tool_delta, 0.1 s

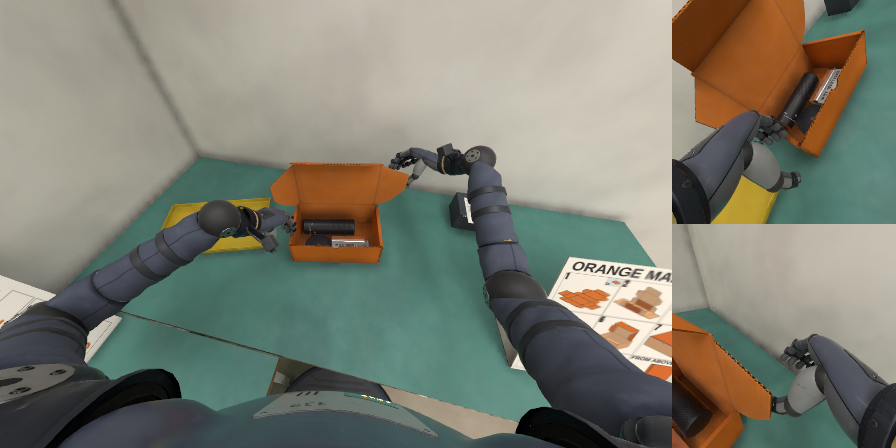R 193 455 560, -59 80 5, -22 -22 95, 60, tips 15 9 124, 21 84 125, 4 84 125, -13 85 122, -28 88 109. L -151 521 356, 0 100 2, -53 2 -85, 58, tips 15 -10 125, 21 -83 126, 4 -84 126, -12 -84 122, -26 -83 111. Base. Head 5 52. Camera 631, 0 78 62, 100 0 0

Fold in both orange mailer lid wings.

R501492502498506505507t500496500i500503500m500504500r500503500l500499500 L499501508497500500502t500501500i501496501m500500500r500500500l499497499
